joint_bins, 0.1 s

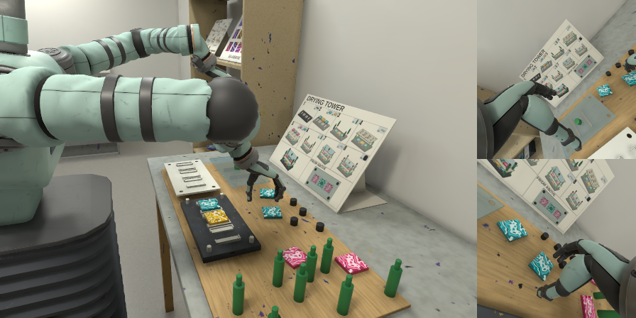R joints 93 42 -96 98 74 -84 128, 559 -92 66, -1 0 -100, 97 -25 -1, 59, tips 12 3 105, 20 75 105, 6 75 105. L joints 101 62 -72 113 99 -98 106, 524 122 271, 0 0 -100, -100 0 0, 81, tips 13 10 103, 18 -89 104, 3 -90 105. Torso joints 229. Base. Camera 228 -714 450, 35 86 -37, 93 -37 3

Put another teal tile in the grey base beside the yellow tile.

125 125 128 121 126 131 126 187 128 128 128 128 128 128 128 128 128 128 128 128 128 128 128 128 255 128 128 128 128 128 128 128 128 128 128 128 128 128
